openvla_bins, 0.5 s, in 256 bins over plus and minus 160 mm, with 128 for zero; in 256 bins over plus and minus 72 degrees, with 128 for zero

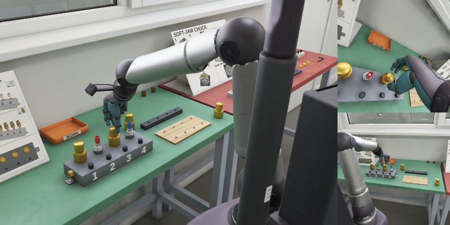R -173 39 1111, -2 89 45, -47 -40 79, 37, tips 13 20 125, 24 73 126, 5 72 125, -10 40 59, -21 39 54. Base. Camera 644, 2 -90 -44

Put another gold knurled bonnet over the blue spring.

132 121 128 128 128 128 107 129 128 128 128 130 128 128 128 128 128 128 130 128 128 130 128 128 128
